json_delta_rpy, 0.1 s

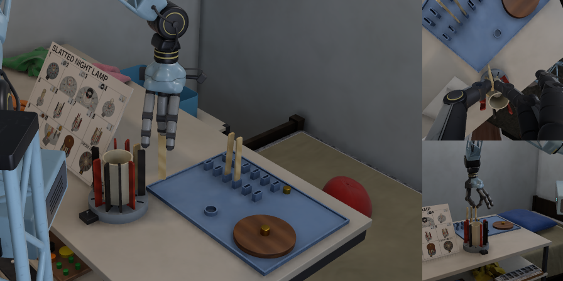R 650 -241 239, -9 0 -100, -99 4 9, 0, tips 0 -13 175, 30 98 176, 0 10 178, -30 94 176. Base. Camera -799 -397 1053, 86 2 -51, 5 -100 5

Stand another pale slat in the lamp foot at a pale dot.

{"arm": {"position": {"x": -12.0, "y": 11.8, "z": -4.9}, "rotation": {"roll": -0.4, "pitch": 0.1, "yaw": -3.0}}}
